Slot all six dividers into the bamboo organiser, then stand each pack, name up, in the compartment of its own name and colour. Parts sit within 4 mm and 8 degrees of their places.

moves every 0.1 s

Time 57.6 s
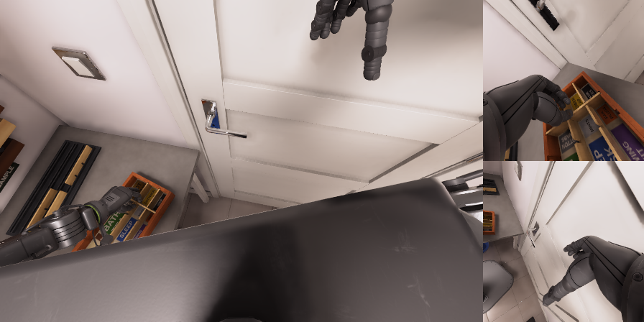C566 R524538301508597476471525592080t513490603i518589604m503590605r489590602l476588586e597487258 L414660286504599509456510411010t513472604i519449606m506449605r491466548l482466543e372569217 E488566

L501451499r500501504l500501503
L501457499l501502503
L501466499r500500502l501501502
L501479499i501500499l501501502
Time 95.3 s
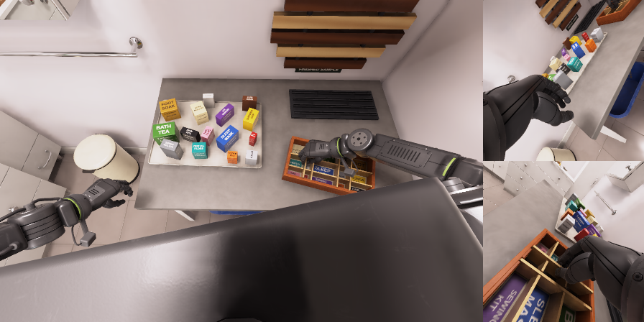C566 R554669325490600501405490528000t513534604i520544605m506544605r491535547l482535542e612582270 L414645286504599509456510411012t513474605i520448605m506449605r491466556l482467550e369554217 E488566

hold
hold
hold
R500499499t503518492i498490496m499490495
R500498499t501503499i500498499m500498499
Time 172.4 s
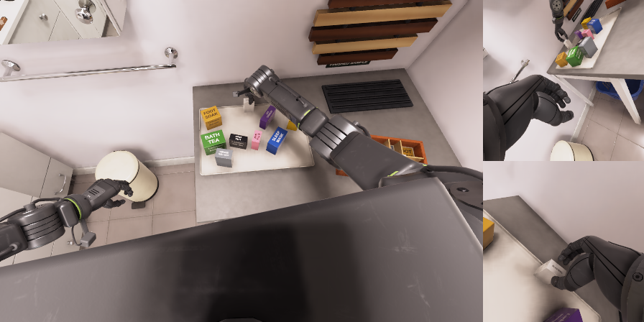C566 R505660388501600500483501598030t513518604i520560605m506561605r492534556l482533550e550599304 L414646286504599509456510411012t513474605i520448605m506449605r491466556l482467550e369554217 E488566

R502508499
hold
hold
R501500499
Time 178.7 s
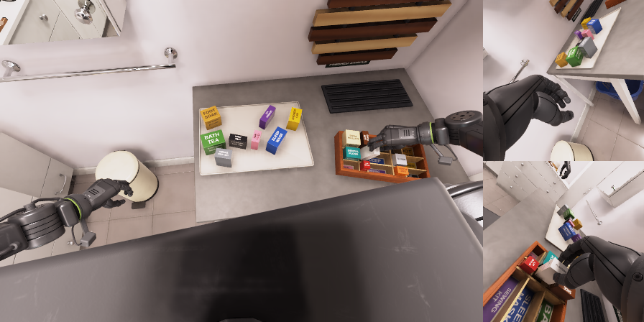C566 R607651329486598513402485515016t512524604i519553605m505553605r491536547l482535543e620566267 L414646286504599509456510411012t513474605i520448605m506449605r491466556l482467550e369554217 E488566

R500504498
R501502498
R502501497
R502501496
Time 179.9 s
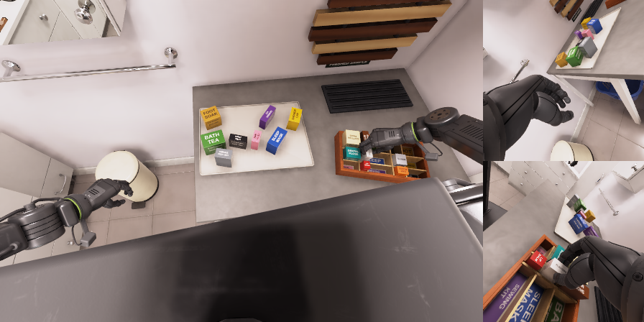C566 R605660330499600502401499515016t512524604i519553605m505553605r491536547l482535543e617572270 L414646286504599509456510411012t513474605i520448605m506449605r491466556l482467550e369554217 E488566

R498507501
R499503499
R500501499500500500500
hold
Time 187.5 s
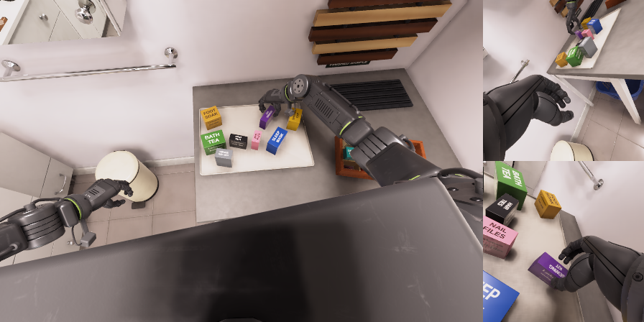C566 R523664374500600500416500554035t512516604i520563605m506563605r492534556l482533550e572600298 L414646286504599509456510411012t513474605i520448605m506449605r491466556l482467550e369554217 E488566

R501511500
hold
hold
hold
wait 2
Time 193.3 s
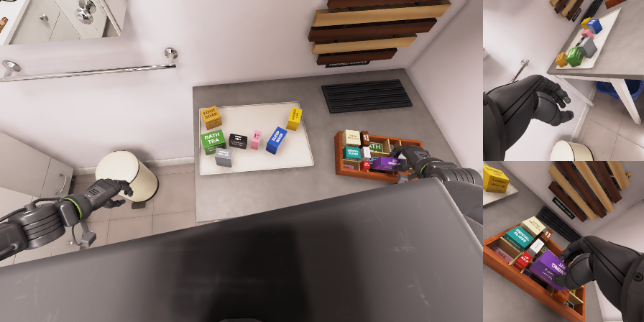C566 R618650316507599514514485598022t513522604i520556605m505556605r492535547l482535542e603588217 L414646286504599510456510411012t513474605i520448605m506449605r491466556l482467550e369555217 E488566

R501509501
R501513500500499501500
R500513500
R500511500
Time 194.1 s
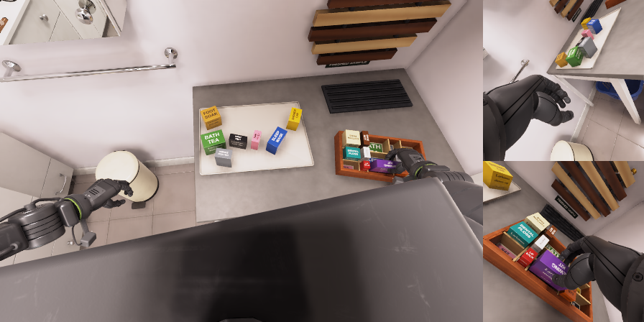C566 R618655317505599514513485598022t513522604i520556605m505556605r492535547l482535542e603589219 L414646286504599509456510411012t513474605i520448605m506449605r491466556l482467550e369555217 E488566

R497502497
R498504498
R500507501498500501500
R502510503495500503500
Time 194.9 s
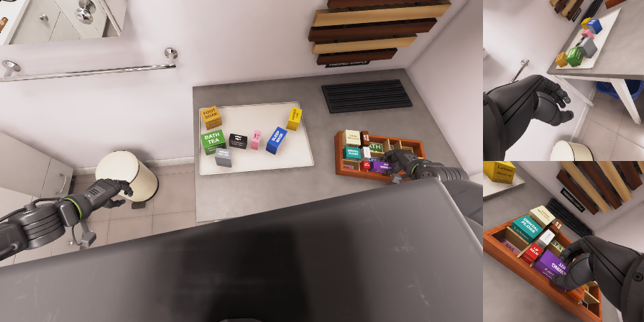C566 R618662317500600505513495599022t513522604i520556605m505556605r492535547l482535542e607588225 L414646286504599509456510411012t513474605i520448605m506449605r491466556l482467550e369555217 E488566

R502511503
R501507501
hold
R500502499
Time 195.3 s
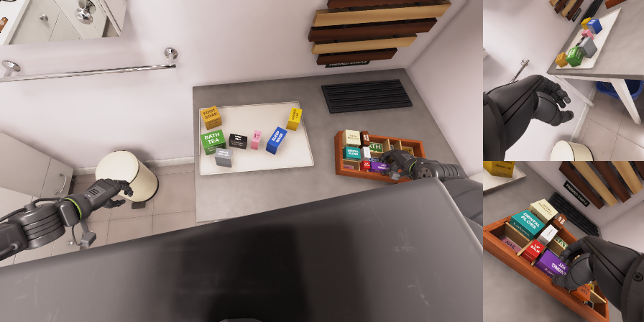C566 R619665318498600501514500599022t513522604i520556605m505556605r492535547l482535542e608589228 L414646286504599509456510411012t513474605i520448605m506449605r491466556l482467550e369555217 E488566

hold
Rt500512497m500495499r499501500
hold
hold
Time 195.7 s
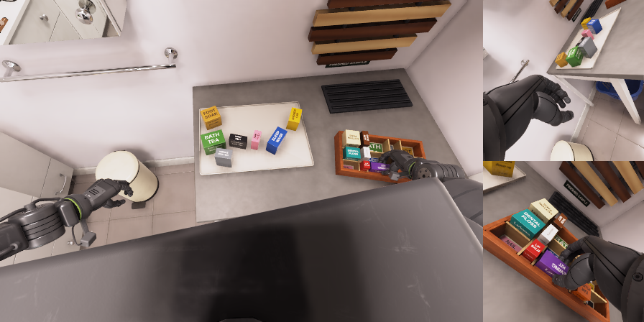C566 R619665318498600501514500599022t512522604i520556605m506557605r491536547l482535542e608589229 L414646286504599509456510411012t513474605i520448605m506449605r491466556l482467550e369555217 E488566

Rt500506499i500497499m500497499
R500498500t501500500i500499500m500500499r501499500
Rt500499500i500501500m500501500
R500496499t500499500i500502500m500502500
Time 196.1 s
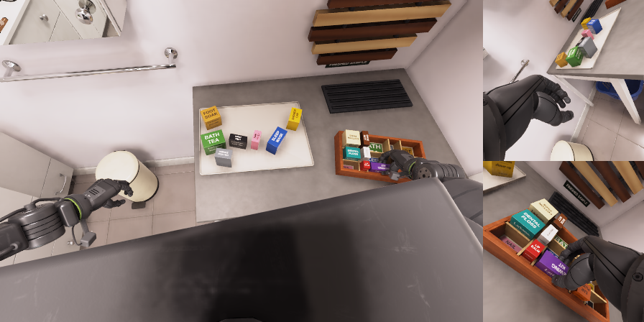C566 R619665318498600501514500599024t512520605i520557605m506557605r492536547l481535542e608589229 L414646286504599509456510411012t513474605i520448605m506449605r491466556l482467550e369555217 E488566

R500491499t500498500i500503500m500502500
R499483499500499500500t500498500i500503500m500503500
R496473501500498500500t500496500i500505500m500504500r499500502l501498502
R489467503500495500500m500504500r500499503l500498504
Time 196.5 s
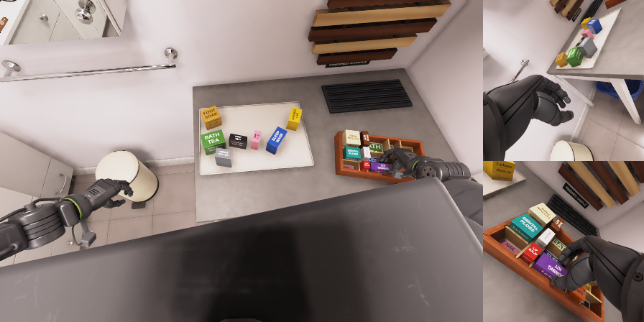C566 R618660318499600501513499599031t512518605i520561605m506561605r492535548l482535543e609587227 L414646286504599509456510411012t513474605i520448605m506449605r491466556l482467550e369555217 E488566

R475472507500490500500r500498504
R460481511500485500500r500499505l500501504
R443491516500478500500l501500504
R430496519500474500500r500501503
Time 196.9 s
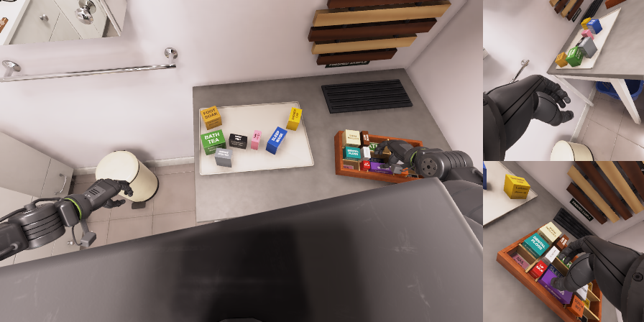C566 R610654321499600500503500600035t512516605i520564605m506564605r492534553l482534547e611584228 L414646286504599510456510411012t513474605i520448605m506449605r491466556l482467550e369555217 E488566

R422498521500470500500r500500502
R419499522500469500500
R418499522500468500500
R418499522500468500500
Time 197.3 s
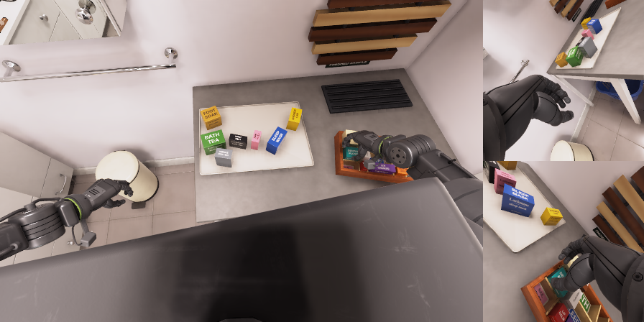C566 R583653328500600500468500595035t512515605i520564605m506564605r492534555l482533550e613585239 L414646286504599509456510411012t513474605i520448605m506449605r491466556l482467550e369555217 E488566

R418499522500468501500
R419499522500468501500
R419499522500468501500
R419499522500468500500e469531553
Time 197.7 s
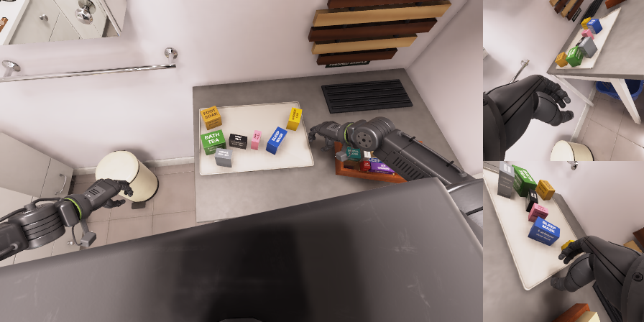C566 R561653334500600499441500581035t512515605i520564605m506564605r492534555l482533550e610590256 L414646286504599509456510411012t513474605i520448605m506449605r491466556l482467550e369555217 E488566

R418499522501468500500e460533552
R417498522501468501500
R417498522501468501500
R421499521500470501500
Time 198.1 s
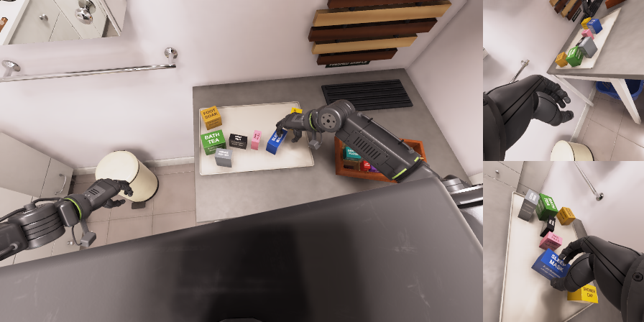C566 R533653342500600499415500553035t512515605i520564605m506564605r492534555l482533550e597600272 L414646286504599509456510411012t513474605i520448605m506449605r491466556l482467550e369554217 E488566

R431504518501474500500
R445509514501479500500
R464513509501486500500
R480514505501492501500
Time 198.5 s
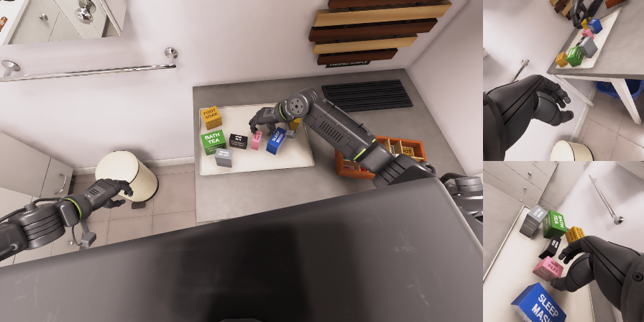C566 R514656347501600500405501530036t512515605i520564605m506564605r492534555l482533550e583605284 L414646286504599509456510411012t513474605i520448605m506449605r491466556l482467550e370554217 E488566

R492511502500496501500
R497506500
hold
hold
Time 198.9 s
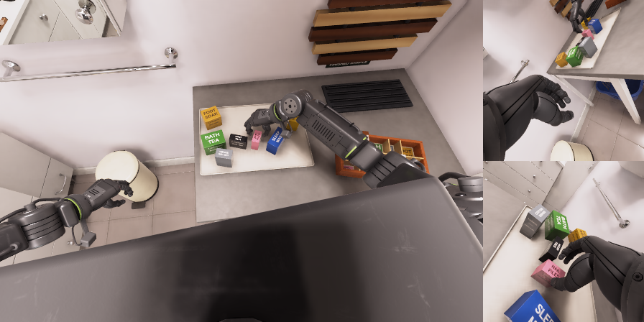C566 R511659347500600500404500527036t512515605i520564605m506564605r492534555l482533550e579605286 L414646286504599509456510411012t513474605i520448605m506449605r491466556l482467550e369554217 E488566

hold
R501502499
R500505498
R500510498
R501514499
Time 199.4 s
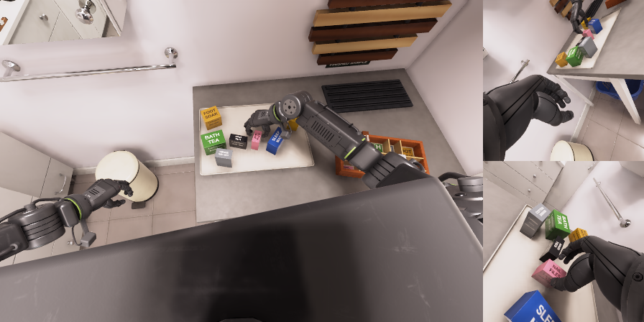C566 R511660347500600500404500527036t512515605i520564605m506564605r492534555l482533550e579606286 L414646286504599509456510411012t513474605i520448605m506449605r491466556l482467550e369554217 E488566

R501514499
R501511499
R500506499
hold
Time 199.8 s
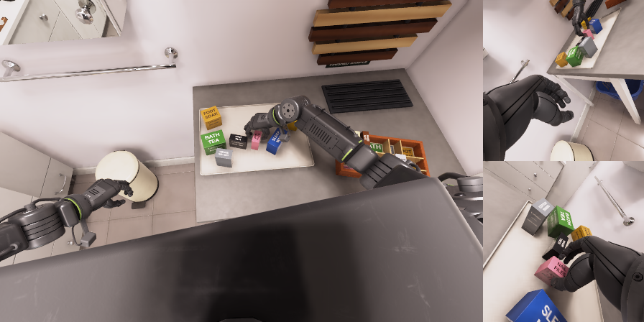C566 R511664347500600500404500527036t512515605i520564605m506564605r492534555l482533550e578607285 L414646286504599509456510411012t513474605i520448605m506449605r491466556l482467550e369554217 E488566

hold
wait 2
R501500499t500505500i500495500m500495500
R501501499
Rt500505500i500495500m500495500
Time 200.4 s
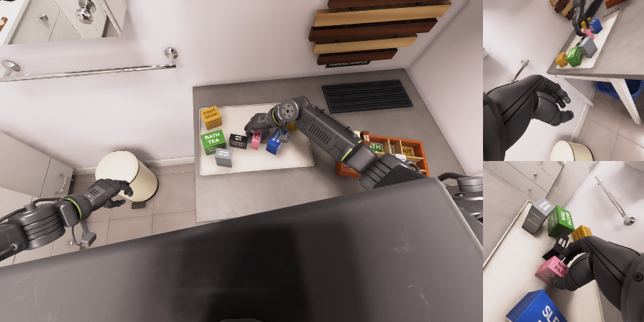C566 R511664347500600500404500527029t512519605i520560605m506560605r492534555l482533550e578607285 L414646286504599509456510411012t513474605i520448605m506449605r491466556l482467550e369554217 E488566

Rt500504500i500495500m500495500
Rt500504500i500495500m500495500
Rt500501500i500499500m500499500
Rt501506498i499498499m499499499
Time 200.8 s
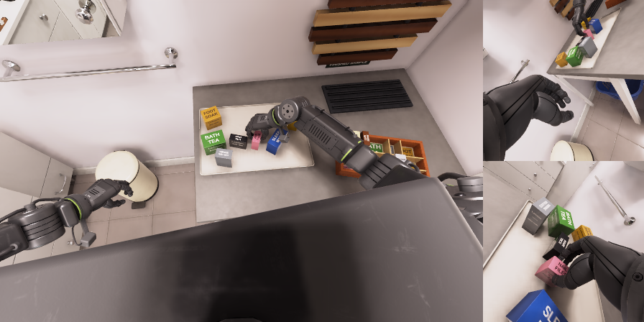C566 R511664347500600500404500527024t512520605i520557606m506557606r492534555l482533550e578607285 L414646286504599509456510411012t513474605i520448605m506449605r491466556l482467550e369554217 E488566

Rt501511497i499496499m499497498r500500498l500500498
Rt501513497i499495499m500495498
R501498500t501511497r500500497
R501492500t501511497i499493498m500494498l501500498
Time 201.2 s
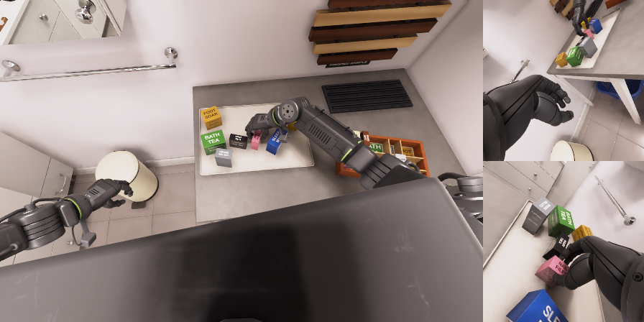C566 R511665347500600500404500527022t513522604i520557606m506557605r492534553l482533548e578607285 L414646286504599509456510411012t513474605i520448605m506449605r491466556l482467550e369554217 E488566

R501484500r500500498
R501470499r500500498l500500498
R502458499501501500500
R507451497501504500500r500500498l500500498
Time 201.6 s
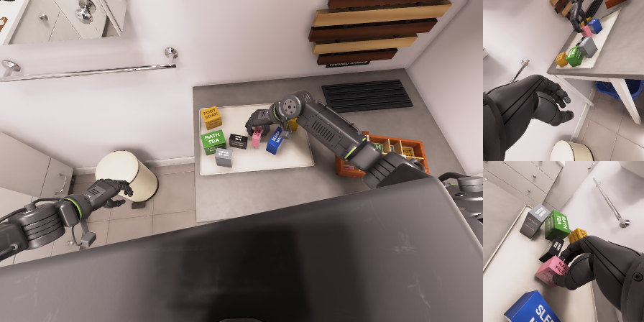C566 R511657347500600500404500527022t512522604i520557605m505557605r492533551l482533546e580605286 L414646286504599509456510411012t513474605i520448605m506449605r491466556l482467550e369554217 E488566

R515451494501507501500
R530461488501514501500r500501498l500501498
R545474484502522502500
R561486478502530502500e550486450
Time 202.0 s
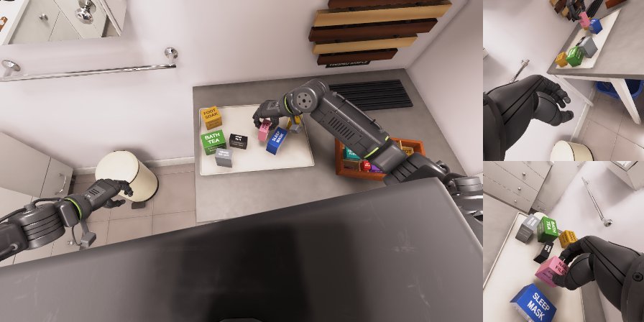C566 R516645346500600501407499536022t512522604i520557605m505557605r492534549l482534544e590601282 L414646286504599509456510411012t513474605i520448605m506449605r491466556l482467550e370554217 E488566

R572494474503536502500e551482438
R578498472504539502500i500494499r499501499l500501499e548478431
R579499471505540502500e540477427
R579500471505540501500e527481424
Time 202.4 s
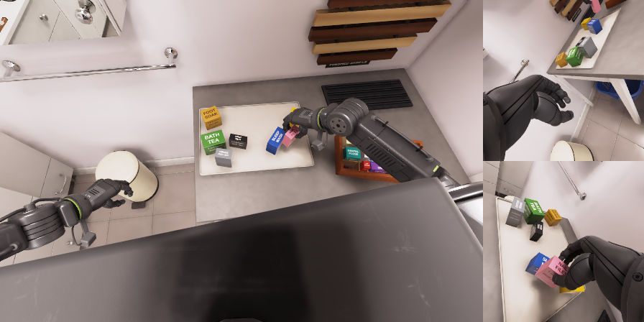C566 R541643338498600506431494572022t513522604i520557605m505557605r491535548l482535543e605595262 L414646286504599509456510411012t513474605i520448605m506449605r491466556l482467550e369554217 E488566

R579500472505540500500e513488422
R581500472505541499500e498496420
R582500471504541498500e485502422
R582501471504541497500e476506427
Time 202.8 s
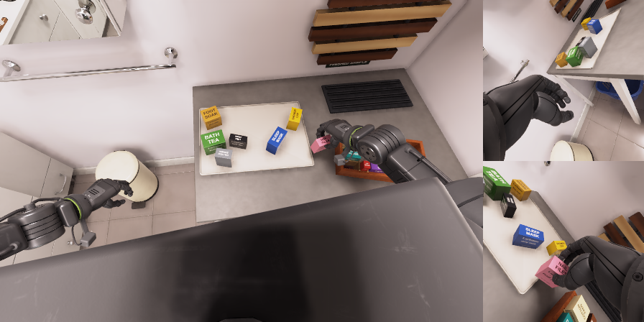C566 R562642331500599511462490592022t512522604i520557605m505557605r491535547l482535543e608592238 L414646286504599509456510411012t513474605i520448605m506449605r491466556l482467550e369554217 E488566

R579502471504539497500e469509437
R568505475503534497500e469510451
R555507479502528497500
R537511485501519497500
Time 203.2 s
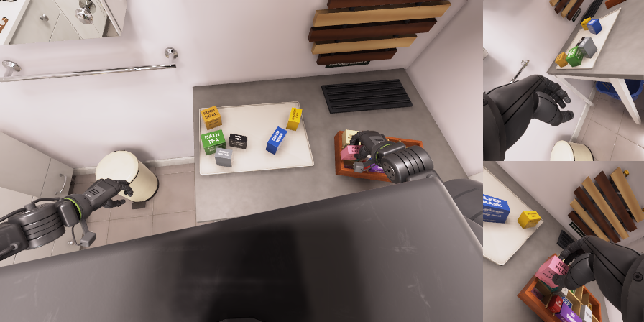C566 R587643323507599514504486599022t513522604i520557605m505557605r491535547l482535543e599595221 L414646286504599510456510411012t513474605i520448605m506449605r491466556l482467550e369555217 E488566

R522514491
R511512495500505499500
hold
R502503499
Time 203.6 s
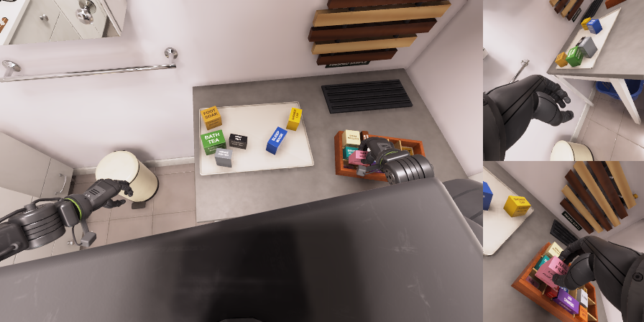C566 R592646320510599513513485598022t513522604i520557605m505557605r491535547l482535543e595597218 L414646286504599509456510411012t513474605i520448605m506449605r491466556l482467550e369555217 E488566

hold
hold
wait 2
R500502499501500501500
R500504498502500502500
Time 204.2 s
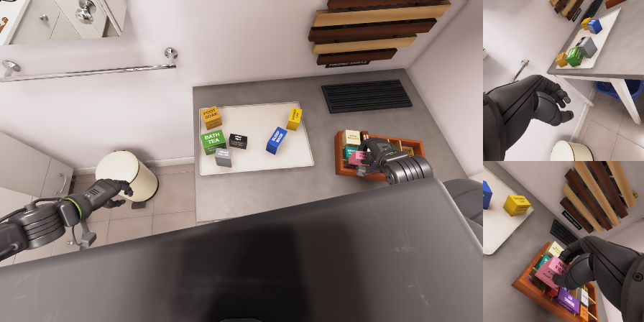C566 R592647320509599514513485598022t513522604i520557605m505557605r491535547l482535543e595597218 L414646286504599509456510411012t513474605i520448605m506449605r491466556l482467550e369555217 E488566

R500508498
R500511498502500501500
R500514499t500511497i499494498r500501499
R500515499
